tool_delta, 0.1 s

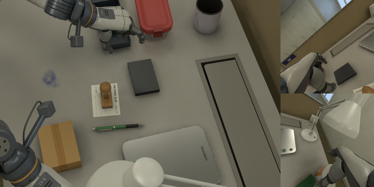R -132 867 300, 0 100 0, 84 0 -55, 96, tips 15 -12 123, 21 106 124, 4 106 125, -13 107 122, -28 104 102. L -30 963 776, 24 97 4, -95 25 -20, 47, tips 16 -4 124, 15 -90 125, 7 -43 74, -10 -40 66, -22 -39 60. Camera 1103, 1 84 54, 100 -1 0

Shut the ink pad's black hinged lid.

done
